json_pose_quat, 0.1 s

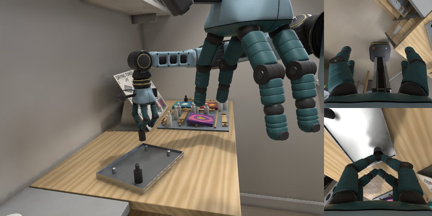R 479 -472 115, -1 1 -100, 23 -97 -1, 6, tips 18 -10 130, 19 12 131, -19 5 129, -19 -6 129. L 498 40 303, 0 0 -100, 0 -100 0, 112, tips 19 66 131, 19 -66 131, -19 -66 131, -19 66 131. Base. Camera 667 241 372, -32 -91 -26, -94 35 -6
{"right": {"position": [0.479, -0.472, 0.115], "rotation": [0.004, -0.993, -0.117, 0.004], "gripper": 0.006, "thumb": [0.018, -0.010, 0.130], "index": [0.019, 0.012, 0.131], "middle": [-0.019, 0.005, 0.129], "ring": [-0.019, -0.006, 0.129]}, "left": {"position": [0.498, 0.040, 0.303], "rotation": [0.001, -1.000, 0.000, 0.000], "gripper": 0.112, "thumb": [0.019, 0.066, 0.131], "index": [0.019, -0.066, 0.131], "middle": [-0.019, -0.066, 0.131], "ring": [-0.019, 0.066, 0.131]}, "base": [0.000, 0.000, 0.000]}

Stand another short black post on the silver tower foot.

{"right": {"position": [0.549, -0.422, 0.103], "rotation": [0.000, -0.993, -0.118, 0.000], "gripper": 0.000, "thumb": [0.018, 0.001, 0.125], "index": [0.019, -0.007, 0.122], "middle": [-0.019, -0.007, 0.123], "ring": [-0.019, 0.006, 0.123]}, "left": {"rotation": [0.001, -1.000, 0.000, 0.001]}}
